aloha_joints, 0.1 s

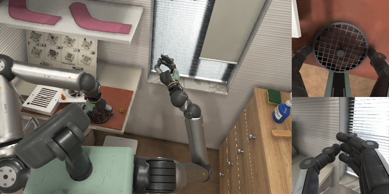R joints 19 37 9 129 -37 -32 149, 635 -261 230, 95 30 10, 30 -95 7, 0, tips 0 -8 144, 23 2 146, 0 6 147, -23 2 146. L joints 127 17 -110 119 -68 20 -78, 447 45 27, 13 2 -99, 4 -100 -1, 101, tips 0 60 145, 23 -103 129, 0 -58 147, -23 -103 129. Torso joints 566. Base. Camera -184 -181 944, 63 -1 -77, 2 -100 2
[2.222, 0.304, -1.922, 2.074, -1.187, 0.349, -1.353, 0.80, 0.000, 0.060, 0.145, 0.023, -0.103, 0.129, 0.000, -0.058, 0.147, -0.023, -0.103, 0.129, 0.324, 0.643, 0.162, 2.259, -0.649, -0.561, 2.594, 0.00, 0.000, -0.008, 0.144, 0.023, 0.002, 0.146, 0.000, 0.006, 0.147, -0.023, 0.002, 0.146, 0.566, 0.000, 0.000, 0.000]

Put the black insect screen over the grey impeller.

[2.222, 0.304, -1.922, 2.074, -1.187, 0.349, -1.353, 0.66, 0.000, 0.050, 0.146, 0.023, -0.095, 0.135, 0.000, -0.039, 0.148, -0.023, -0.096, 0.134, 0.324, 0.643, 0.162, 2.259, -0.649, -0.561, 2.594, 0.00, 0.000, -0.006, 0.143, 0.023, 0.002, 0.146, 0.000, 0.003, 0.145, -0.023, 0.002, 0.146, 0.566, 0.000, 0.000, 0.000]
